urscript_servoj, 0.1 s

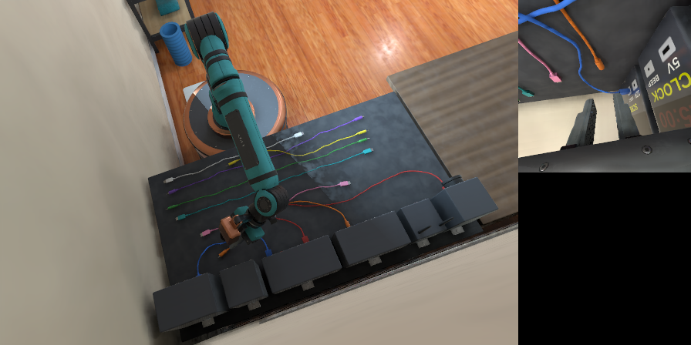R joints -22 14 98 -54 68 100, 819 131 97, 42 -64 -64, 83 56 -1, 24. Camera 1003 342 1133, -38 -11 -92, -3 99 -11
servoj([-0.3914, 0.2456, 1.7054, -0.9477, 1.1826, 1.7446])
rq_move(199)

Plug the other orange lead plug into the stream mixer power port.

servoj([-0.3784, 0.2469, 1.7179, -0.9567, 1.1537, 1.7501])
